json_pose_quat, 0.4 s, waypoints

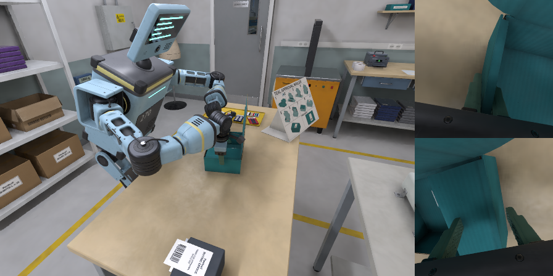R 520 -115 87, -1 28 -96, 12 -95 -28, 68. L 505 123 25, 44 5 -90, 12 -99 1, 9. Base. Camera 690 -885 650, -26 82 -51, 96 29 -2
{"right": {"position": [0.520, -0.115, 0.087], "rotation": [0.143, -0.988, -0.061, -0.006], "gripper": 0.068}, "left": {"position": [0.505, 0.123, 0.025], "rotation": [0.011, -0.972, -0.061, -0.228], "gripper": 0.009}, "base": [0.000, 0.000, 0.000]}

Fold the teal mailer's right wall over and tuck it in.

{"right": {"position": [0.527, -0.111, 0.059], "rotation": [0.029, -0.986, -0.063, -0.150], "gripper": 0.066}, "left": {"position": [0.506, 0.122, 0.023], "rotation": [0.008, -0.969, -0.062, -0.237], "gripper": 0.000}}
